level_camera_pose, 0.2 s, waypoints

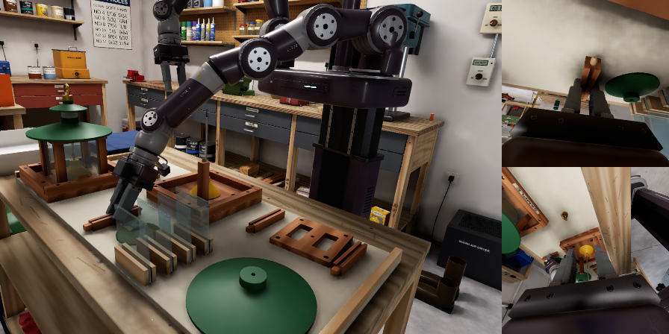R -227 86 1020, 18 95 -25, 81 0 59, 36. L -281 342 660, -33 85 -41, 78 0 -63, 19. Base. Camera 1175, 2 31 95, 100 -7 0
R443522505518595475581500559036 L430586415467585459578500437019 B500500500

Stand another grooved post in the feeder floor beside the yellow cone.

L430585415467585459578500437000
